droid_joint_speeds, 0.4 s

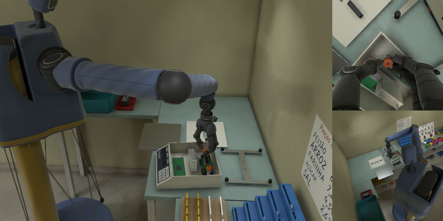R joints 106 61 -125 107 -68 1 -151, 683 -471 86, 0 0 -100, 27 -96 0, 24, tips 0 -24 177, 15 23 178, -15 23 178. Torso joints 741. Base. Camera -79 -1553 1048, 39 78 -49, 89 -45 -1

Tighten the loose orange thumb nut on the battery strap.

[0.00, 0.00, 0.01, 0.00, -0.01, 0.00, 0.04, 0.90, 0.000, 0.011, 0.000, 0.000, -0.011, 0.000, 0.000, -0.010, 0.000, 0.000, 0.000, 0.000, 0.000]
